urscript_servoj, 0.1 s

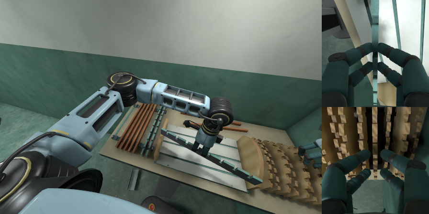R joints 90 64 -94 72 91 -86 91, 524 -454 160, 0 0 -100, 13 -99 0, 15, tips 19 -15 131, 19 16 131, -19 16 131, -19 -16 131. L joints 92 12 -95 99 -86 86 78, 382 -36 168, -6 0 -100, 99 -14 -6, 2, tips 19 9 130, 19 -10 130, -19 -9 130, -19 9 130. Torso joints 756. Base. Camera 129 31 619, 65 29 -70, 41 -91 0
servoj([1.5752, 1.1105, -1.6484, 1.2599, 1.5969, -1.5024, 1.5874]) # right
rq_move(222) # right
set_thumb([0.019, -0.015, 0.131]) # right
set_index([0.019, 0.016, 0.131]) # right
set_middle([-0.019, 0.016, 0.131]) # right
set_ring([-0.019, -0.016, 0.131]) # right
servoj([1.6047, 0.2112, -1.6498, 1.7206, -1.4957, 1.5008, 1.3664]) # left
rq_move(250) # left
set_thumb([0.019, 0.009, 0.130]) # left
set_index([0.019, -0.010, 0.130]) # left
set_middle([-0.019, -0.009, 0.130]) # left
set_ring([-0.019, 0.009, 0.130]) # left
set_torso([0.756])
set_base([0.000, 0.000, 0.0000])

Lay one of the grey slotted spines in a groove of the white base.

servoj([1.5757, 1.1105, -1.6483, 1.2618, 1.5969, -1.5030, 1.5893]) # right
servoj([1.5812, 0.1718, -1.6707, 1.7035, -1.5209, 1.4730, 1.4448]) # left
rq_move(255) # left
set_thumb([0.019, -0.013, 0.117]) # left
set_index([0.019, 0.023, 0.109]) # left
set_middle([-0.019, 0.022, 0.109]) # left
set_ring([-0.019, -0.022, 0.109]) # left
set_base([0.000, 0.000, -0.0002])
